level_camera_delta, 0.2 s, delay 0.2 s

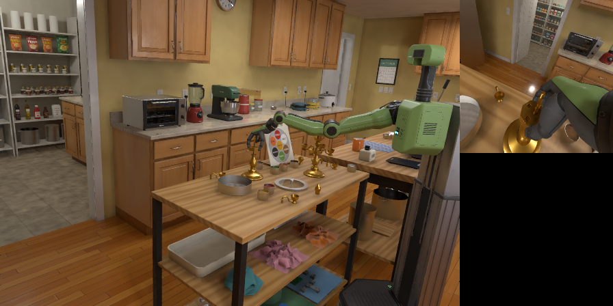R 164 459 1857, -20 95 -24, -77 0 63, 54, tips 15 10 124, 24 78 125, 6 80 125, -10 43 56. Base. Camera 640, 1 26 97, 100 -5 0

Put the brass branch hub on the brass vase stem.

R500523500500500500485t501519498i499490499m500493499r500500500 B500500500
